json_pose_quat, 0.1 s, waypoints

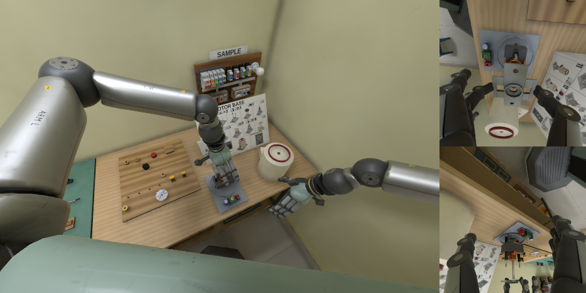R 399 -207 947, 11 46 -88, -97 25 1, 126, tips 0 -75 145, 23 74 147, 0 74 147, -23 74 146. L 475 31 1008, 8 -17 -98, 85 52 -3, 66, tips 0 44 145, 23 -78 145, 0 -39 146, -23 -78 145. Base. Head 7 51. Camera 130 7 1568, 62 7 -78, 11 -99 0
{"right": {"position": [0.399, -0.207, 0.947], "rotation": [0.192, -0.593, 0.767, 0.152], "gripper": 0.126, "thumb": [0.000, -0.075, 0.145], "index": [0.023, 0.074, 0.147], "middle": [0.000, 0.074, 0.147], "ring": [-0.023, 0.074, 0.146]}, "left": {"position": [0.475, 0.031, 1.008], "rotation": [0.077, 0.487, 0.868, -0.058], "gripper": 0.066, "thumb": [0.000, 0.044, 0.145], "index": [0.023, -0.078, 0.145], "middle": [0.000, -0.039, 0.146], "ring": [-0.023, -0.078, 0.145]}, "base": [0.000, 0.000, 0.000], "head": [0.115, 0.890]}

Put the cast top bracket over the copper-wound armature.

{"right": {"position": [0.400, -0.207, 0.947], "rotation": [0.192, -0.594, 0.766, 0.153], "thumb": [0.000, -0.076, 0.145], "middle": [0.000, 0.074, 0.146]}, "left": {"position": [0.474, 0.032, 0.982], "rotation": [0.081, 0.488, 0.867, -0.056], "gripper": 0.051, "thumb": [0.000, 0.020, 0.141], "middle": [0.000, -0.004, 0.137]}, "base": [0.000, 0.000, -0.001], "head": [0.111, 0.890]}
